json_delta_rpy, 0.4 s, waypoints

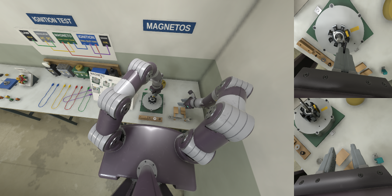R 428 -241 934, 39 48 -79, 77 -64 -1, 40. L 466 -15 959, -1 -1 -100, 58 -82 0, 3. Base. Camera 9 6 1688, 49 6 -87, 11 -99 0

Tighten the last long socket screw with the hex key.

{"right": {"position": {"x": -0.4, "y": 0.0, "z": -0.5}}, "left": {"position": {"x": 0.3, "y": 1.6, "z": -0.5}, "rotation": {"roll": -0.1, "pitch": -0.5, "yaw": -44.0}, "grip": 0.00}, "base": {"forward": 0.3, "left": -0.1, "turn_left": 0.0}}
